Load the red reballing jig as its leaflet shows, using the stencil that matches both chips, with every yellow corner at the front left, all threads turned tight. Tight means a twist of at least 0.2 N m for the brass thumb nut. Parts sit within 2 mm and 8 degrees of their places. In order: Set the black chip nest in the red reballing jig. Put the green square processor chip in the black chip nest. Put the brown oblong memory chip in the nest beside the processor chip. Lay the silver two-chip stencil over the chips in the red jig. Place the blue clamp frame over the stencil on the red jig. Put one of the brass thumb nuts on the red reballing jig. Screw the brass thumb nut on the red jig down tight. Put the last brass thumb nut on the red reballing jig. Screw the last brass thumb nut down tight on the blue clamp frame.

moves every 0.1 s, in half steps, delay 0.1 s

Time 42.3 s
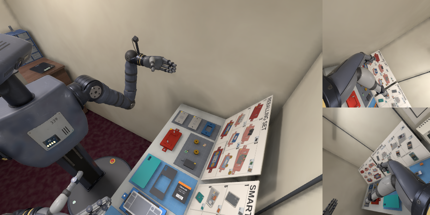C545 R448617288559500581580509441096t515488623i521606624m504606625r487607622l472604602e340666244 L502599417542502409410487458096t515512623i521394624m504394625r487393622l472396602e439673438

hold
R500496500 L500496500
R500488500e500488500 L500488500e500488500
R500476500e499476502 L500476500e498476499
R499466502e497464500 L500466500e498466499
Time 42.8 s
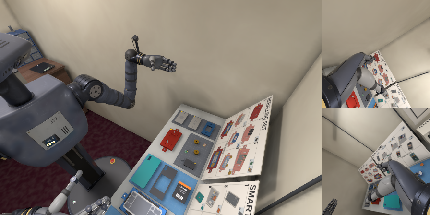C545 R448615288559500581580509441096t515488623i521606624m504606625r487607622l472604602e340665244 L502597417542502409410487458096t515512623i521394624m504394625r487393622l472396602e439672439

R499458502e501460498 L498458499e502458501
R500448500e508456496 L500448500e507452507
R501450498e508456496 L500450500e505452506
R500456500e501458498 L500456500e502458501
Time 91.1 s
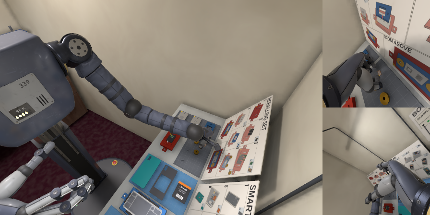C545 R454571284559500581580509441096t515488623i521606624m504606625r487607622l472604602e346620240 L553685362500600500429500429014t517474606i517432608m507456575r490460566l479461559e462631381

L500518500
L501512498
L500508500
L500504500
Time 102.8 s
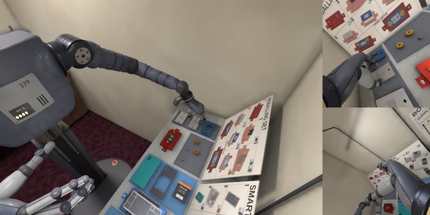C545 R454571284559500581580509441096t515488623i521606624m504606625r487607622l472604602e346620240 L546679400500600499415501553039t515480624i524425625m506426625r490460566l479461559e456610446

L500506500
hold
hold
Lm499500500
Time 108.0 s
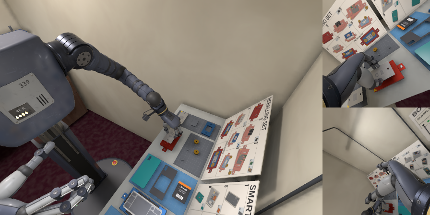C545 R454571284559500581580509441096t515488623i521606624m504606625r487607622l472604602e346620240 L509674372500600499414501552035t514479624i524430625m506427625r490458556l478458551e436620447

L500506500
L500510500
L500514500
L498516499
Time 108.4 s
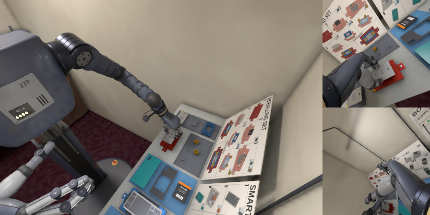C545 R454571284559500581580509441096t515488623i521606624m504606625r487607622l472604602e346620240 L509676372500600499414501551034t514479624i523433625m506427626r490458556l478458551e435621446

L500516500
L501514498
L501508498
L500504500r500499500
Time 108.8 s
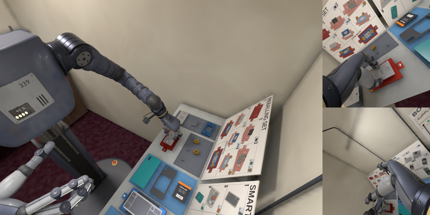C545 R454571284559500581580509441096t515488623i521606624m504606625r487607622l472604602e346620240 L508679372500600499414500551031t515478624i523436624m506428625r490458556l478458551e435622445

L499504502
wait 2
L500506500
L503506500
hold
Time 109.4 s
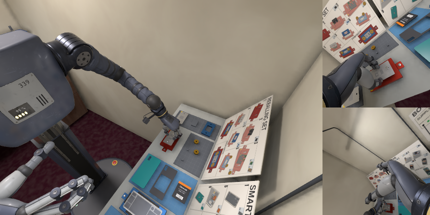C545 R453571284559500581580509441096t515488623i521606624m504606625r487607622l472604602e346620240 L508679373500600499414501551031t515478624i523435624m506428625r490457556l478458551e434622445

hold
hold
L500504503
L498502503
hold
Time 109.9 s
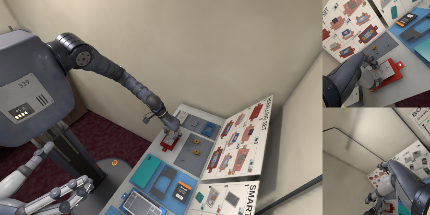C545 R453571284559500581580509441096t515488623i521606624m504606625r487607622l472604602e346620240 L508679373500600499414501551031t515478624i523435624m506428625r490457556l478458551e434622445

hold
L500504503
L500506503
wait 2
L499504504
L498502506
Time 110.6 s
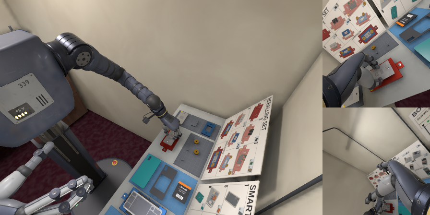C545 R453571283559500581580509441096t515488623i521606624m504606625r487607622l472604602e346620240 L508679373500600499414501551031t515477624i523435624m506427626r490457556l478458551e434622446

hold
hold
L500502503
L500504503
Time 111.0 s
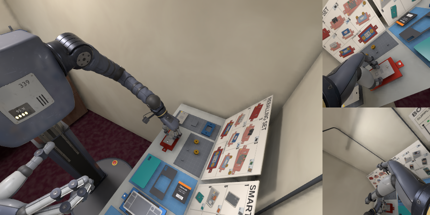C545 R454571283559500581580509441096t515488623i521606624m504606625r487607622l472604602e346620240 L508679373500600499414501551030t515476624i523435624m507426626r490457556l478458551e434622446

hold
hold
hold
L500506500
L500510500
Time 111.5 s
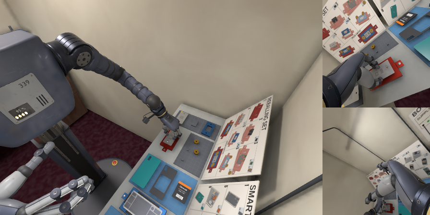C545 R454571283559500581580509441096t515488623i521606624m504606625r487607622l472604602e346620240 L508679373500600499414501551030t516476624i523435624m507426626r490457556l478458551e434622446

L500508503
L500506503
Lt500494499i500497500m500506498r500501502l500501501
Lt500501500i501493501m500502499r500501504l501502505
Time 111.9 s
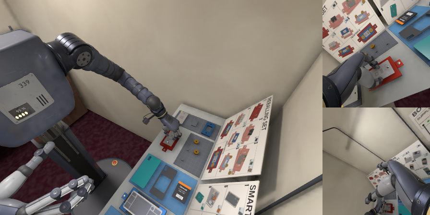C545 R454571283559500581580509441096t515488623i521606624m504606625r487607622l472604602e346620240 L508681373500600499414501551030t516476624i523436624m507426626r490457556l478458551e433622445

Lt499505501i501490502m500499500r500503507l501503506
Lt499506501i501491502r500502508l501502506
Li500490501r500501505
L500504500i500490501m499500499
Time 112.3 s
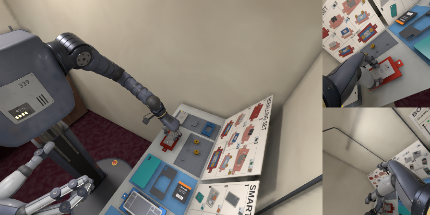C545 R454571284559500581580509441096t515488623i521606624m504606625r487607622l472604602e346620240 L508681373501600499414501551036t515479624i523431625m507424626r490460563l479461557e433622446

Li500491501r500500501l500500502
Li501493501r500500501
Li501500500
Li500503500
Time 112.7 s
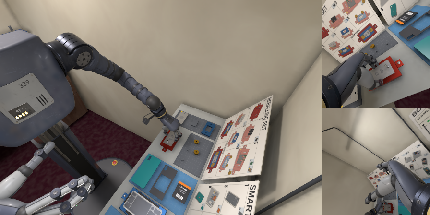C545 R454571284559500581580509441096t515488623i521606624m504606625r487607622l472604602e346620240 L508681373500600499414501551044t515482625i524421626m506425624r490460566l478461559e433622445

Li500504500
Lm500500501
L500500500i500502499
L499490502
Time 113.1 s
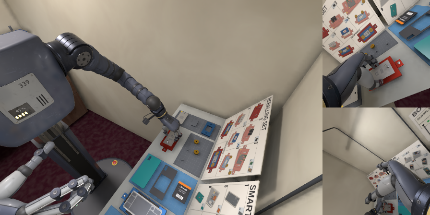C545 R454571284559500581580509441096t515488623i521606624m504606625r487607622l472604602e346620240 L508681373501600499414501551042t515482625i524424626m506425624r490460566l478461560e433622445

L503476502m500499501
L518460503i500499500
L534454507
L563466515500502500500
